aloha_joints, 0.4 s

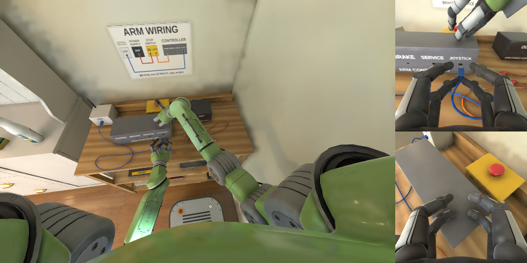R joints -26 2 56 47 42 -78 84, 606 144 126, 41 54 -73, 80 -60 0, 27, tips 18 -21 147, 18 22 146, -18 22 146, -18 -21 146. L joints -22 -43 22 110 -41 -33 152, 470 139 80, 95 1 -32, 1 -100 1, 28, tips 18 22 147, 18 -22 147, -18 -9 147, -18 9 147. Torso joints 707. Base. Camera 96 -10 740, 53 -7 -84, -14 -99 0
[-0.375, -0.747, 0.388, 1.916, -0.715, -0.569, 2.651, 0.22, 0.018, 0.022, 0.147, 0.018, -0.022, 0.147, -0.018, -0.009, 0.147, -0.018, 0.009, 0.147, -0.452, 0.035, 0.973, 0.821, 0.729, -1.368, 1.458, 0.22, 0.018, -0.021, 0.147, 0.018, 0.022, 0.146, -0.018, 0.022, 0.146, -0.018, -0.021, 0.146, 0.707, 0.000, 0.000, 0.000]

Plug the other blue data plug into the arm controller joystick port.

[-0.369, -0.737, 0.393, 1.904, -0.702, -0.566, 2.635, 0.23, 0.018, 0.022, 0.147, 0.018, -0.022, 0.147, -0.018, 0.000, 0.143, -0.018, 0.000, 0.144, -0.453, 0.043, 0.945, 0.805, 0.722, -1.346, 1.439, 0.22, 0.018, -0.021, 0.146, 0.018, 0.022, 0.147, -0.018, 0.021, 0.148, -0.018, -0.022, 0.148, 0.706, 0.000, 0.000, 0.000]
